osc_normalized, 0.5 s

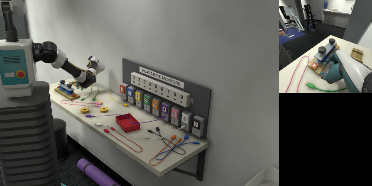R 412 -349 934, -39 36 -85, 67 74 0, 13, tips 15 27 124, 16 67 125, 7 43 74, -10 40 67, -21 39 60. Base. Camera -1737 -343 1829, 89 -19 -41, -21 -98 1

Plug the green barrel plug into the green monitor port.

[-0.343, -0.095, -0.223, 0.002, 0.001, -0.019, 0.73, 0.000, 0.000, 0.000, 0.000, 0.000, 0.000, 0.000, 0.000, 0.000, 0.000, 0.000, 0.000, 0.000, 0.000, 0.000, 0.000, 0.000, 0.000]
